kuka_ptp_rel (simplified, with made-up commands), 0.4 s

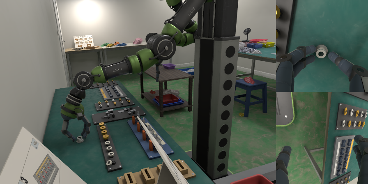R joints -8 -46 143 0 -109 0, 225 -201 122, 47 6 -88, 87 12 47, 126, tips 0 -75 146, 12 74 147, -12 74 147. L joints -3 35 44 -14 -44 -157, 711 200 22, -5 -1 -100, 97 22 -6, 26, tips 0 22 146, 12 -21 147, -12 -22 146. Torso joints 702. Base. Camera 706 1007 450, -30 -90 -31, -94 33 -6

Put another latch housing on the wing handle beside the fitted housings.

L: PTP_REL {A1 -0.07, A2 0.39, A3 -1.61, A4 -0.39, A5 1.17, A6 0.56}
